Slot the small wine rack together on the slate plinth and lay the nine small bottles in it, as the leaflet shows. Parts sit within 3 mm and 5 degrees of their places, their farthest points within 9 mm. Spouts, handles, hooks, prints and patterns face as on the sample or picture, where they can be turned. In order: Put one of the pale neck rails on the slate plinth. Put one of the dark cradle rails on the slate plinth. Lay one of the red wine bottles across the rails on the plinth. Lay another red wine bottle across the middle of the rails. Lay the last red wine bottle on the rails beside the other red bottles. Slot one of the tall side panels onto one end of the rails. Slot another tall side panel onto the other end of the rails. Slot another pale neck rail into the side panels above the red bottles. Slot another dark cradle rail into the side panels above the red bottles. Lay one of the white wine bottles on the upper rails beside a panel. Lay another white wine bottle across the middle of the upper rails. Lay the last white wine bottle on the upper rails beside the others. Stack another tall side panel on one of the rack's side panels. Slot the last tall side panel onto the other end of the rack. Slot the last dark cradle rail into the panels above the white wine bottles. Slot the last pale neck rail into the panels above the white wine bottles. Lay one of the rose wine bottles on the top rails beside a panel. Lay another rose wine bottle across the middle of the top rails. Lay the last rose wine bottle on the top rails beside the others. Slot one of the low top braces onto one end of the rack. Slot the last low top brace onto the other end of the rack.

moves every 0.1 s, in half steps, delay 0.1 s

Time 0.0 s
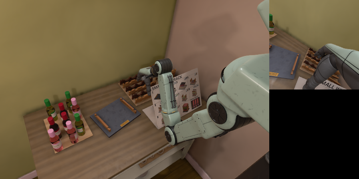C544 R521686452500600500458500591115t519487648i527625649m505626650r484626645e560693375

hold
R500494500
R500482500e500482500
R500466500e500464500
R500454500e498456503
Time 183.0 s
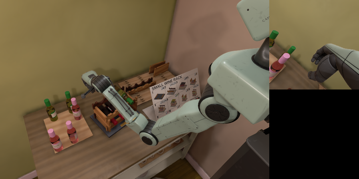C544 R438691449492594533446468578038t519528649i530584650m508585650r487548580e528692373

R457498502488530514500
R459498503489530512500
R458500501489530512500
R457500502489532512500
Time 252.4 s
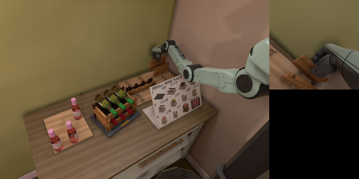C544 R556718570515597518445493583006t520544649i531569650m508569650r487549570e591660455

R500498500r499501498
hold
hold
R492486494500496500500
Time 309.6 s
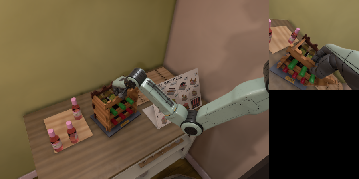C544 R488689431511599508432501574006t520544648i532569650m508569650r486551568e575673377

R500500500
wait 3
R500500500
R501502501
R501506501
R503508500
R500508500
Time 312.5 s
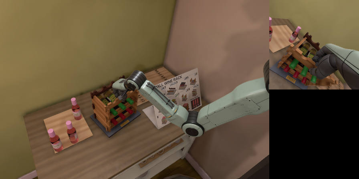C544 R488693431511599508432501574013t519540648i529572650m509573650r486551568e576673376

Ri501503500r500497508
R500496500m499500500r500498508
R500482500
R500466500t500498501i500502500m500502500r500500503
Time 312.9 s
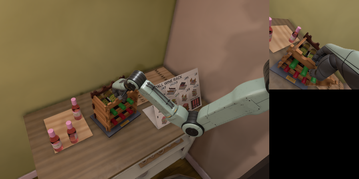C544 R488692430511599508432501574021t520536648i530576650m508577650r486548577e576673376

R497450500t500494501i500505500m500506500
R490438495499504501500t500492500i500508500m500508499r500500501
R470438484498516507500m500506500
R448444475497526511500
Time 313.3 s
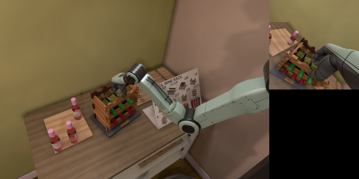C544 R486680430509599508435500576034t519530649i530582650m508583650r486548579e571671378

R432452467495530512500
R423458462495530512500
R420462459495528512500
R422462458496528514500
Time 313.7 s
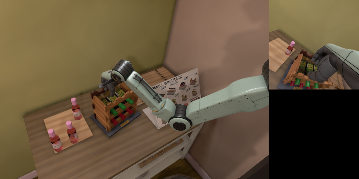C544 R470670422501600503454498589038t519528648i530585650m508585650r486548579e558663376

R422464458496528514500
R422464458496528514500
R422464458496528514500
R422466455498528515500
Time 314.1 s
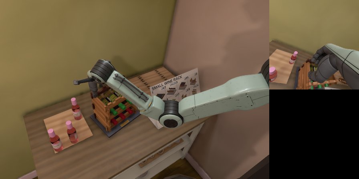C544 R452662412491600501475497597038t519528648i530585650m508585650r486548579e544651371

R422466455498528515500
R424464455498528515500
R429464457498526515500
R434468460496524517500
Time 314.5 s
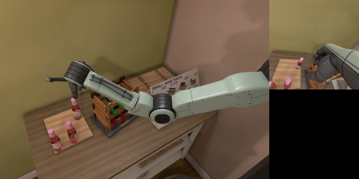C544 R434654402480598502497497600038t519528648i530585650m508585650r486548579e531635365

R445472466498520515500
R455478471498516513500
R468484480498512510500
R481488488498506507500
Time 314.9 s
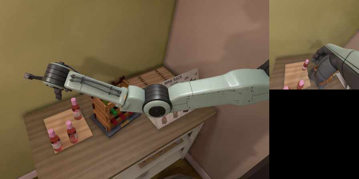C544 R421649395471596504512499599038t519528648i530585650m508585650r486548579e522618360

R492494494500502503500
hold
hold
hold
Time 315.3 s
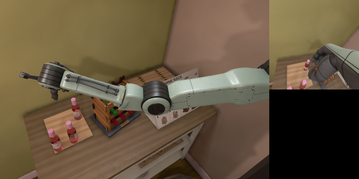C544 R419648394470595505514500599038t519528648i530585650m508585650r486548579e521614359

R500502500
R500508500e500508500
R500518500e500520500
R501528501e500530500
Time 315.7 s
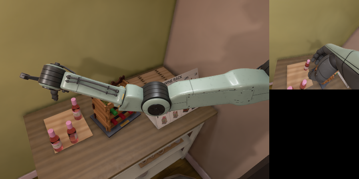C544 R419649394469595505514500599038t519528648i530585650m508585650r486548579e521615359

R500536500e500536500
R500546500e500544500
R500552500e501548499
R501548501e500546500
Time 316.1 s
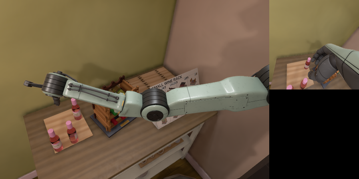C544 R419659394470595505514500599038t519528648i530585650m508585650r486548579e521623359

R501544501e500544500
R500542500e500542500
R501542499e500542500
R501536499e500540500
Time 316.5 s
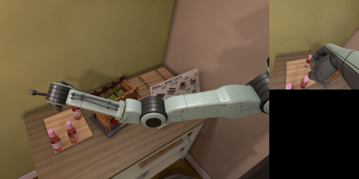C544 R419669394469595505514500599038t519528648i530585650m508585650r486548579e521633359

R500538500e500540500
R500544500e500542500
R501540501e500542500
R501538501e500540500
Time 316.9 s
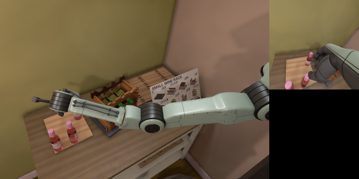C544 R419678394470595505514500599038t519528648i530585650m508585650r486548579e521642359

R500538500e500538500
R500540500e500540500
R500540500e500542500
R500542500e500544500
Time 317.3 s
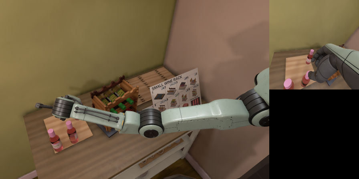C544 R419687394469595505514500599038t519528648i530585650m508585650r486548579e521651359

R500542500e500544500
R501538499e500542500
R503528500e500536500
R500518500e499524501
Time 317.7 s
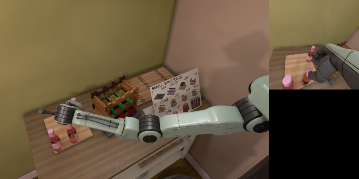C544 R419696394470595505514500599038t519528648i530585650m508585650r486548579e521661359

R500508500
hold
hold
hold
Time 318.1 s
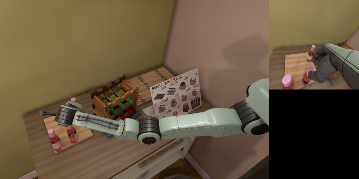C544 R419698394469595505514500599038t519528648i530585650m508585650r486548579e521664359

hold
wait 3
R500514503
R498528504
R500536503
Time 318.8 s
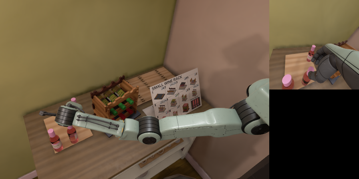C544 R419699394469595505514500599038t519528648i530585650m508585650r486548579e521664359

R500536500
R500530500
R500524500
R500514500
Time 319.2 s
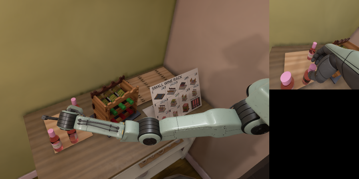C544 R419706394470595505514500599038t519528648i530585650m508585650r486548579e521667359

hold
hold
Rt500503501i500497500m500496500
Rt500507501i500493500m500492500
Rt500510500i500490500m500490500
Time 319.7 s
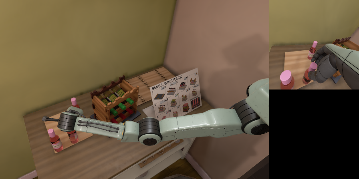C544 R419708394469595505514500599037t519528648i530584650m508584650r486548579e522667359

Rt500511500i500489500m500494500
Rt500500499i500495500m500494500
Rt500506498i500498499m500496498
Rt502519494i499493497m499491496r500501497
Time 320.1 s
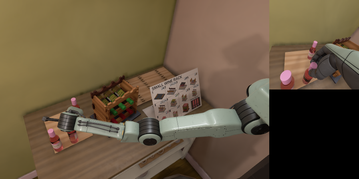C544 R419708394469595505514500599022t519534650i531575651m508576651r486548579e522667359

Rt503531490i498488496m499488494r500500496
Rt504534487i498486495m499485493
Rt503534487i498485495m499484493r500500497
Ri498484494r500500497
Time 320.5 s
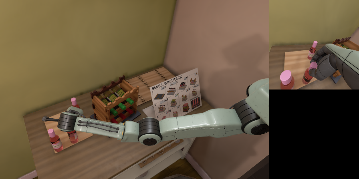C544 R419708394470595505514500599019t520537648i531574650m508575650r486548576e522667359

Rt503532488r500500497
Rt503531489i497485495r500501497
R501500501500498500500t503529489i497486495m500485493r500501497
R501500501500492500500
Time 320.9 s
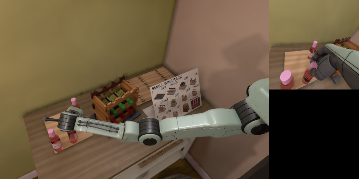C544 R419708394470595505514500599018t520537648i531574650m507575650r486549572e522667359

R501500501499484501500t503528490i498487495m500486494r500501497
R501500501499474501500t502527490
R500500503500468500500r500501498
R500498503501466501500i497487496r500502498
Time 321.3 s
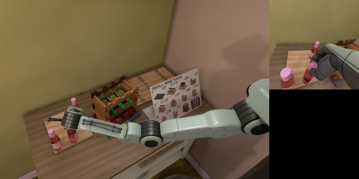C544 R419708394469595500502500600019t520537648i531574649m508575650r486550569e525674361

R500500503501464501500
R500498503500464500500
R500498503500464500500
R498500504499464501500
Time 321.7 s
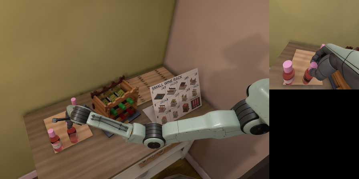C544 R419708394470595493474500597019t520537648i531574650m508575650r486552567e529683364

R500500503499466501500
R499500501500466500500
R499500501500464500500
R499500501499464501500
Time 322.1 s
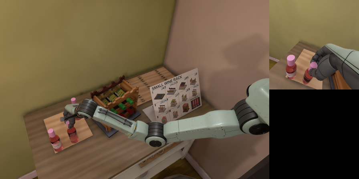C544 R419708394474595485449499586019t520537648i531574650m508575650r486552567e532687369

R500498503499464501500
R499498501500464500500
R497498503500464500500
R499498501497464500500
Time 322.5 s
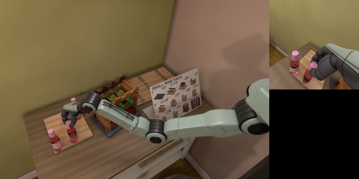C544 R419708394479595478427499568019t520537648i531574650m508575650r486552567e534688374

R500500503497466500500
R499498501499466501500
R499498501500464500500
R499498501500464500500
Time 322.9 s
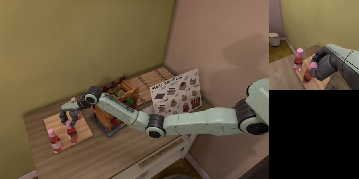C544 R418708394486595473411500546019t520537648i531574650m508575650r486552567e533686380

R499498501499468501500
R500500500499474501500
R500500500500480500500
R500498500500486500500
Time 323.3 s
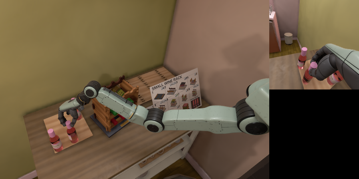C544 R418708394493595470402499522019t520537648i531574650m508575650r486552567e532680385

R500498500500492500500t501514496i499493498m500493497
Rt501500500i500499500m500499500
R500500500t500499500i500501500m500501500
hold
